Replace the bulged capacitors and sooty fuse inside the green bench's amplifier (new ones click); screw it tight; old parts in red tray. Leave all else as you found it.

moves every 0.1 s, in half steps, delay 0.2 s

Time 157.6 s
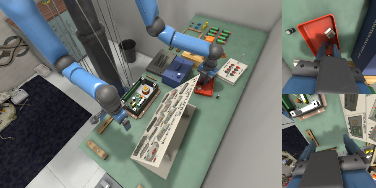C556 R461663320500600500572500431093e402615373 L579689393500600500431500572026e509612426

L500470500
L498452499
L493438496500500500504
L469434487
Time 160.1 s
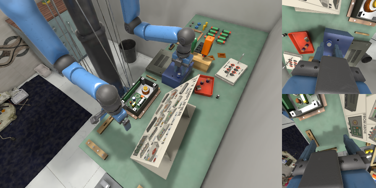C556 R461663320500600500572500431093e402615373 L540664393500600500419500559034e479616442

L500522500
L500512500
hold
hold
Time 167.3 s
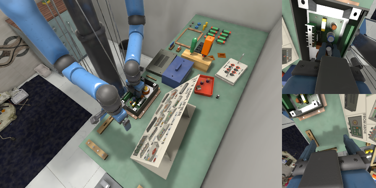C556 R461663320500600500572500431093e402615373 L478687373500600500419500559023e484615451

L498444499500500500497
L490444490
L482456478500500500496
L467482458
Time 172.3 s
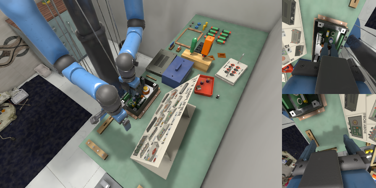C556 R461663320500600500572500431093e402615373 L476666363499600498414501552011e483616442

L604488531496472499500
L604490531497472500500
L605494529497472500500
L606496528498472499500
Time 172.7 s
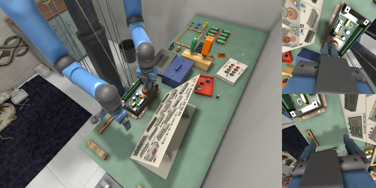C556 R462663321500600500572500431093e402615373 L498662370499600495405501532011e481616449

L608498526500472500500
L608502526500472500500
L608506526500472500500
L607510524500472500500
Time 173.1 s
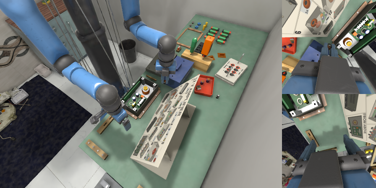C556 R461663320500600500572500431093e402615373 L521661376499600493401500512011e478616447

L608512519502470501500
L608516519503470500500
L608522516503470500500
L608528514503468500500
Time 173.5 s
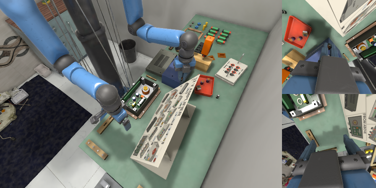C556 R461663320500600500572500431093e402615373 L544663381499600493401498490011e484616438

L605534508504466501500
L601540503506464499500
L593544497506464499500
L582546492506466499500
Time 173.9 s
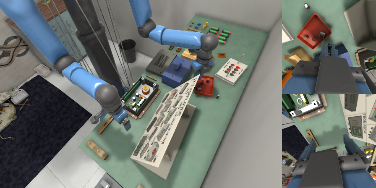C556 R461663320500600500572500431093e402615373 L567670383499600496406498466011e497615429

L559538491506474499500
L536526494504484498500
L517512496501492498500
L504504498
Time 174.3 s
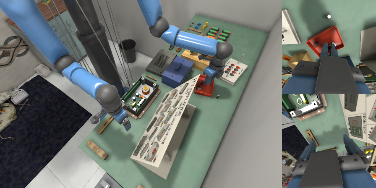C556 R462663320500600500572500431093e402615373 L582679382499600500416499446011e513610422

hold
L500500500
hold
hold
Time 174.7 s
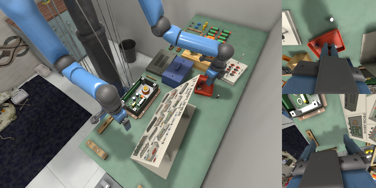C556 R461663320500600500572500431093e402615373 L583680381500600500417500445011e515609421

hold
L498514499500498500500
L498528496
L498538496
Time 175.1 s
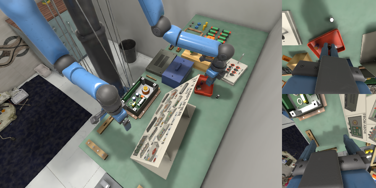C556 R462663320500600500572500431093e402615373 L583680381500600500417500445011e515609420

L500540497
L500534497
L500524500500500497510
L499512502501500498509
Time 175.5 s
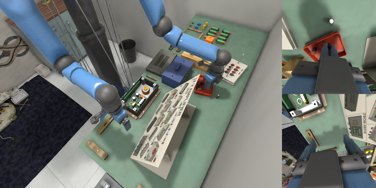C556 R461663320500600500572500431093e402615373 L583689381499600500417500444011e517608419

L497502500500500500500
hold
L500500500
hold
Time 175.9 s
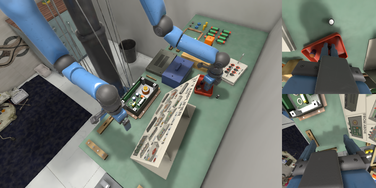C556 R461663320500600500572500431093e402615373 L583691381500600500417500444017e517607419

hold
hold
L500486500
L500474500
L500458500
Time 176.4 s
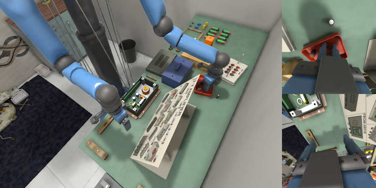C556 R461663320500600500572500431093e402615373 L583691381500600500417500444020e517607419

L503446497500498500505
L518458478495492496500
L533484460492486494507
L546504447489482491500
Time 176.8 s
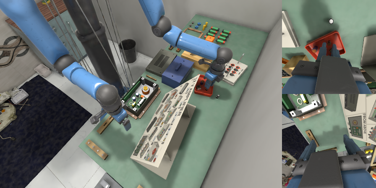C556 R461663320500600500572500431093e402615373 L583682380500600500418500443020e515608420

L549514444488482490500
L537512455491486492500
L522506474494490495500
L509502489
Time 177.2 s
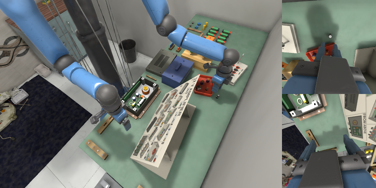C556 R461663320500600500572500431093e402615373 L592682370507600493425501434027e522604415

L503500497
L500500500498500499500
hold
hold
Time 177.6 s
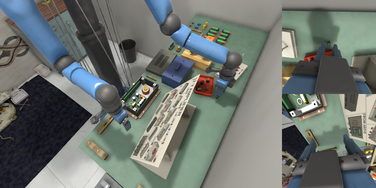C556 R461663320500600500572500431093e402615373 L595683366509599491428500430027e525602412

hold
hold
hold
L500510500
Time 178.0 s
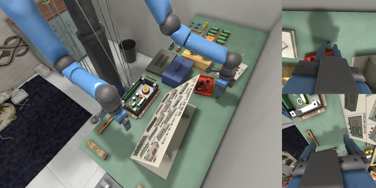C556 R461663320500600500572500431093e402615373 L595683366510599490428500430027e525602413

L498520499
L500528497
L501530498
L501526498
